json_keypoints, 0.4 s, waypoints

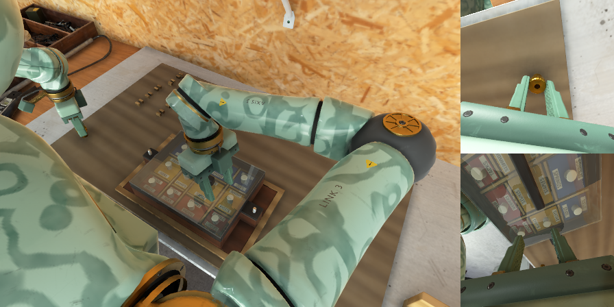R 375 -76 128, -4 -22 -97, 98 -19 0, 46. L 368 405 44, -1 0 -100, 45 89 0, 27. Base. Camera 114 -270 639, 53 34 -78, 54 -84 0
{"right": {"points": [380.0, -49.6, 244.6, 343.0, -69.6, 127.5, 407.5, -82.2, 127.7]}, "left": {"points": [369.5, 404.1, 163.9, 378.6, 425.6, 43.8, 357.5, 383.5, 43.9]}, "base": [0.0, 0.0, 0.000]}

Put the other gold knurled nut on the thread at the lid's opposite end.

{"right": {"points": [364.8, -141.6, 241.1, 316.9, -157.2, 127.3, 373.3, -190.9, 127.2]}, "left": {"points": [369.9, 403.3, 168.4, 377.3, 421.5, 48.4, 359.6, 386.1, 48.4]}, "base": [0.0, -0.1, 0.000]}
